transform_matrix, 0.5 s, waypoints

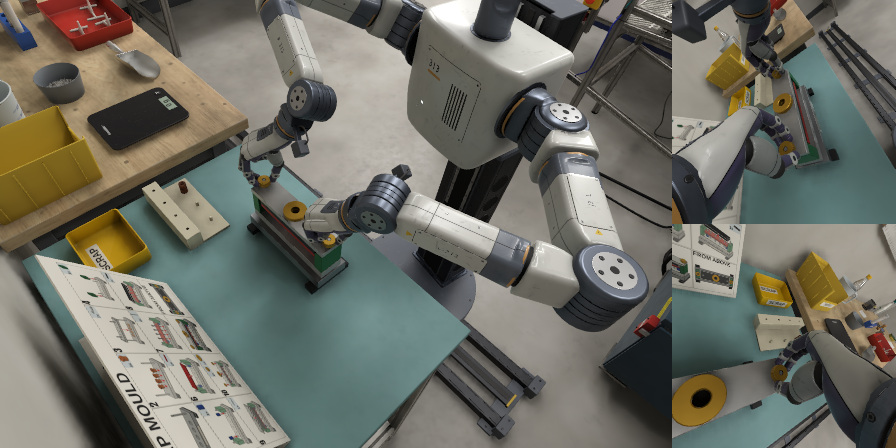R 530 -93 996, 0 0 -100, 85 -52 0, 19, tips 10 28 124, 24 62 126, 6 61 125, -10 43 56, -22 41 51. L 492 114 995, 0 0 -100, -39 92 0, 17, tips 24 -30 124, 24 -62 125, 5 -62 125, -10 -43 56, -22 -42 51. Base. Camera 784 535 1709, -36 -49 -79, -84 54 5
right matrix: 0.523 0.852 0.000 0.530 0.852 -0.523 0.002 -0.093 0.001 -0.001 -1.000 0.996; gripper: 0.019; thumb: 0.010 0.028 0.124; index: 0.024 0.062 0.126; middle: 0.006 0.061 0.125; ring: -0.010 0.043 0.056; little: -0.022 0.041 0.051
left matrix: -0.922 -0.387 -0.002 0.492 -0.387 0.922 -0.001 0.114 0.003 0.000 -1.000 0.995; gripper: 0.017; thumb: 0.024 -0.030 0.124; index: 0.024 -0.062 0.125; middle: 0.005 -0.062 0.125; ring: -0.010 -0.043 0.056; little: -0.022 -0.042 0.051
base: 0.000 0.000 0.000

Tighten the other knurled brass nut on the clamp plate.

right matrix: 0.526 0.850 -0.002 0.530 0.850 -0.526 0.002 -0.092 0.001 -0.003 -1.000 0.996; gripper: 0.050; thumb: 0.014 0.015 0.124; index: 0.024 0.078 0.125; middle: 0.007 0.078 0.125; ring: -0.010 0.040 0.061; little: -0.021 0.039 0.055
left matrix: -0.924 -0.381 -0.004 0.492 -0.381 0.924 -0.001 0.114 0.004 0.000 -1.000 0.995; gripper: 0.048; thumb: 0.016 -0.015 0.124; index: 0.024 -0.077 0.125; middle: 0.006 -0.078 0.125; ring: -0.010 -0.041 0.062; little: -0.021 -0.040 0.055
